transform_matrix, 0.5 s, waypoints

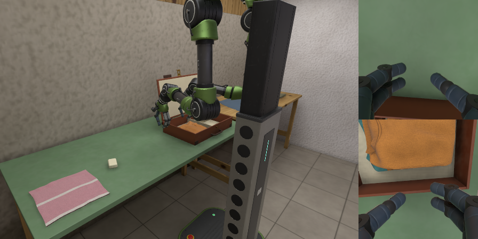R 420 -97 171, -1 0 -100, -100 -1 1, 34, tips 0 -26 146, 12 25 147, -12 25 147. L 421 123 171, -1 0 -100, 100 -1 -1, 34, tips 0 26 146, 12 -25 147, -12 -25 147. Base. Camera -482 962 665, 63 -69 -35, -74 -68 2
right matrix: 0.009 -1.000 -0.008 0.420 -1.000 -0.009 -0.001 -0.097 0.001 0.008 -1.000 0.171; gripper: 0.034; thumb: 0.000 -0.026 0.146; index: 0.012 0.025 0.147; middle: -0.012 0.025 0.147
left matrix: 0.005 1.000 -0.007 0.421 1.000 -0.005 0.002 0.123 0.002 -0.007 -1.000 0.171; gripper: 0.034; thumb: 0.000 0.026 0.146; index: 0.012 -0.025 0.147; middle: -0.012 -0.025 0.147
base: 0.000 0.000 0.000

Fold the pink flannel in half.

right matrix: 0.009 -1.000 -0.007 0.420 -1.000 -0.009 -0.002 -0.096 0.002 0.007 -1.000 0.172; index: 0.012 0.024 0.147; middle: -0.012 0.024 0.147
left matrix: 0.005 1.000 -0.007 0.421 1.000 -0.005 0.000 0.124 0.000 -0.007 -1.000 0.171; gripper: 0.035; thumb: 0.000 0.027 0.146; middle: -0.012 -0.026 0.147
base: -0.018 0.144 0.002
